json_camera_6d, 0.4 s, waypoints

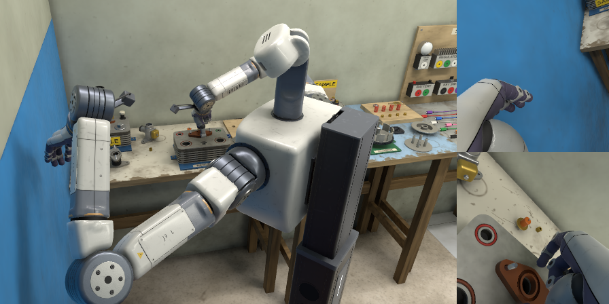R -107 -75 1643, 12 83 55, -26 -50 82, 30, tips 16 16 108, 16 78 108, 7 44 65, -10 42 58, -22 41 52. L -339 35 964, -3 85 52, 79 34 -51, 96, tips 15 12 123, 21 -106 124, 4 -106 125, -13 -107 122, -28 -104 102. Base. Camera 879, 3 -86 -52
{"right": {"position": [-0.107, -0.075, 1.643], "rotation": [-0.958, 0.242, -0.151, -0.257, -0.504, 0.824], "gripper": 0.030, "thumb": [0.016, 0.016, 0.108], "index": [0.016, 0.078, 0.108], "middle": [0.007, 0.044, 0.065], "ring": [-0.010, 0.042, 0.058], "little": [-0.022, 0.041, 0.052]}, "left": {"position": [-0.339, 0.035, 0.964], "rotation": [0.610, -0.396, 0.686, 0.792, 0.340, -0.507], "gripper": 0.096, "thumb": [0.015, 0.012, 0.123], "index": [0.021, -0.106, 0.124], "middle": [0.004, -0.106, 0.125], "ring": [-0.013, -0.107, 0.122], "little": [-0.028, -0.104, 0.102]}, "base": [0.000, 0.000, 0.000]}

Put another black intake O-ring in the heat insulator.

{"right": {"position": [-0.109, -0.094, 1.631], "rotation": [-0.958, 0.242, -0.152, -0.258, -0.504, 0.824], "gripper": 0.030, "thumb": [0.016, 0.016, 0.108], "index": [0.015, 0.079, 0.108], "middle": [0.007, 0.043, 0.074], "ring": [-0.010, 0.040, 0.066], "little": [-0.022, 0.040, 0.058]}, "left": {"position": [-0.339, 0.035, 0.964], "rotation": [0.610, -0.396, 0.686, 0.792, 0.340, -0.507], "gripper": 0.096, "thumb": [0.015, 0.012, 0.123], "index": [0.021, -0.106, 0.124], "middle": [0.004, -0.106, 0.125], "ring": [-0.013, -0.107, 0.122], "little": [-0.028, -0.104, 0.102]}, "base": [0.000, 0.000, 0.000]}
